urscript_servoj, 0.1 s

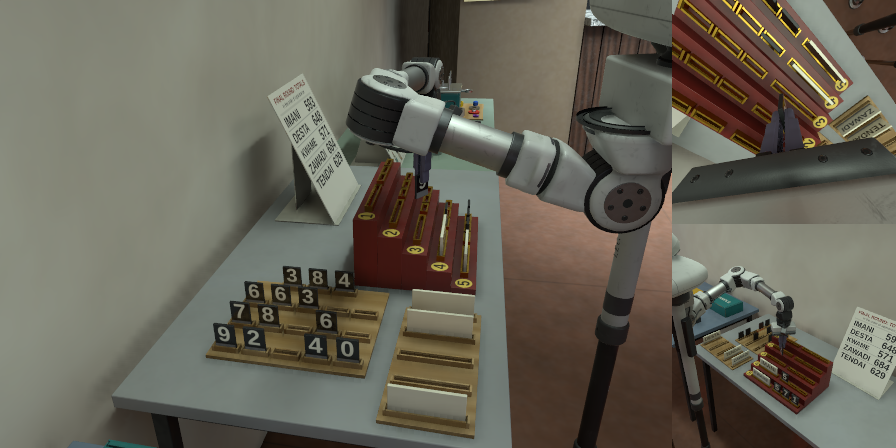R joints 6 108 89 108 73 86 24, 466 -413 213, 1 1 -100, -67 74 0, 5. Torso joints 639. Base. Camera 627 780 664, 3 -90 -43, -100 -1 -4
servoj([0.1031, 1.8838, 1.5450, 1.8823, 1.2683, 1.5070, 0.4259])
rq_move(243)
set_torso([0.639])
set_base([0.000, 0.000, 0.0000])

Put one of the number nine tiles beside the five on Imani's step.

servoj([0.2587, 1.8914, 1.5930, 1.7675, 1.2621, 1.4875, 0.2117])
rq_move(255)
set_base([0.000, 0.000, -0.0001])
